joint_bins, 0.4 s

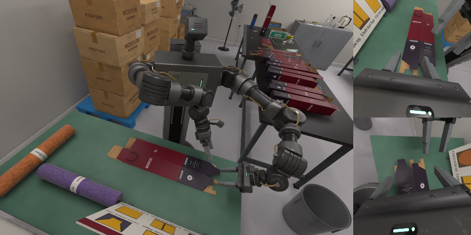R joints 111 -10 -103 118 -70 -27 -36, 444 104 145, 53 33 -79, 84 -34 42, 110. L joints 85 32 -89 70 -65 52 -153, 562 135 128, -31 -79 -53, -93 36 0, 56. Torso joints 664. Base. Camera 895 -147 786, -73 11 -68, 7 99 9

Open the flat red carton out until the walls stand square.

107 126 111 122 135 105 120 255 122 120 103 110 145 137 116 130 130 128 128 128
